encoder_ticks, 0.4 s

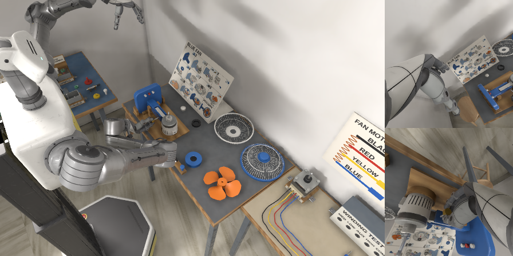R joints 54 0 -108 93 -4 -92 -47, 476 170 875, 100 2 0, -1 26 -97, 15, tips 16 35 134, 25 66 135, 7 66 135, -11 60 131. L joints 45 87 -8 130 84 -93 53, 529 385 1314, 0 0 -100, -100 0 0, 104, tips 9 10 133, 25 -112 135, 7 -113 135, -11 -113 131. Torso joints 813. Base. Camera 122 -718 1959, 36 52 -77, 83 -56 1
2663,2043,816,3110,2002,996,1513,15,16,35,134,25,66,135,7,66,135,-11,60,131,2562,3039,1957,3524,3007,989,2646,104,9,10,133,25,-112,135,7,-113,135,-11,-113,131,813,0,0,2048

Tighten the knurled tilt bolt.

2669,2045,822,3100,2006,1010,1510,0,16,45,131,24,59,133,6,62,134,-11,60,131,2562,3039,1957,3524,3007,990,2646,104,9,10,133,25,-112,135,7,-113,135,-11,-113,131,813,0,0,2048
